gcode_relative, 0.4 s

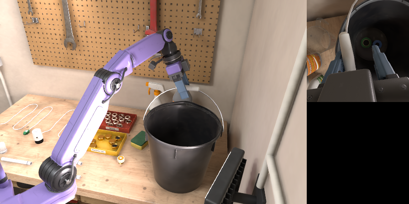R 629 98 343, 25 -34 -91, -71 -71 7, 56. Camera 98 -539 796, 45 73 -52, 85 -52 0

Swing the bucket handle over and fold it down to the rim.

G91 G1 X21.6 Y22.3 Z-40.7 A-8.7 B-0.9 C0.8 S56.4
